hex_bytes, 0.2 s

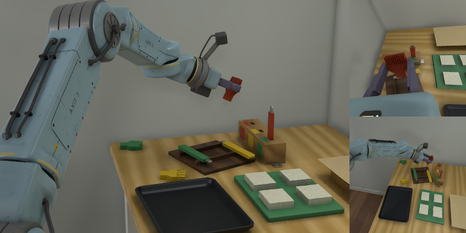R 132 343 1286, 86 42 31, 37 -8 -93, 42. Camera 528, 0 31 95, 100 1 0

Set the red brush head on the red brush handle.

8A88AE93D7719C68608BC
